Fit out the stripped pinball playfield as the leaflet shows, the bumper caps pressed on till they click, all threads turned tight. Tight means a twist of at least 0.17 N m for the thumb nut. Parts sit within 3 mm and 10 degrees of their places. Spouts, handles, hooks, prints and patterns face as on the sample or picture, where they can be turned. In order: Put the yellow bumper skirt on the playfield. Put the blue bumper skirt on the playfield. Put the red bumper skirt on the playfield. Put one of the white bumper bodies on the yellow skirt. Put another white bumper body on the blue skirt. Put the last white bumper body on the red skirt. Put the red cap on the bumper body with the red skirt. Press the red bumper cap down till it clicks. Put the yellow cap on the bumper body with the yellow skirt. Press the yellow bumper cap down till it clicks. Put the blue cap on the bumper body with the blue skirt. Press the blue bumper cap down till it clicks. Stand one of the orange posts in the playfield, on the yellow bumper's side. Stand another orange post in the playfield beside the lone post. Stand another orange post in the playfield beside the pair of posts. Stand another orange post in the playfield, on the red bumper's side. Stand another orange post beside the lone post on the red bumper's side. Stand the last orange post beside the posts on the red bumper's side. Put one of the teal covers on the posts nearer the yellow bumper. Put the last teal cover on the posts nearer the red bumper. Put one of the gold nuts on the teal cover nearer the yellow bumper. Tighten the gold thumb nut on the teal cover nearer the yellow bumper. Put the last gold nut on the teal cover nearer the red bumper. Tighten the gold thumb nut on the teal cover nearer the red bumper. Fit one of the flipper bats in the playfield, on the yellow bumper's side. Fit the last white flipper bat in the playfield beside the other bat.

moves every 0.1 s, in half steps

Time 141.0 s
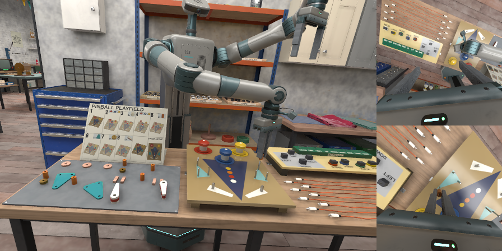C518 R586587433500600500417500444015e501509435 L621482460500600500413500451128e641436540

hold
hold
R494498500
hold
R494498500
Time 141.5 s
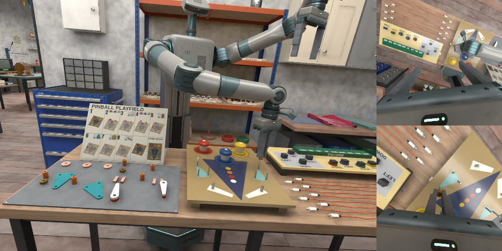C518 R586587433500600500417500444015e501509435 L621482460500600500413500451128e641436540

hold
hold
R497506500
R497514500499500501500
R497524500
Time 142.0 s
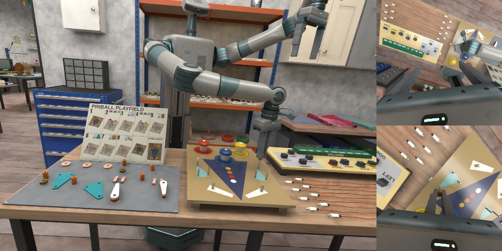C518 R586588433500600500417500444015e501510435 L621482460500600500413500451128e641436540

R499532501
R497544503
R497552503
R496550502
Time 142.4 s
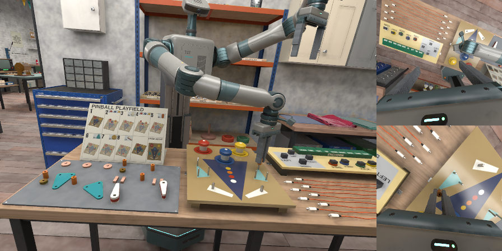C518 R586594433499600500417499444015e502513437 L621482460500600500413500451128e641436540

R497542500
R497528500
hold
hold
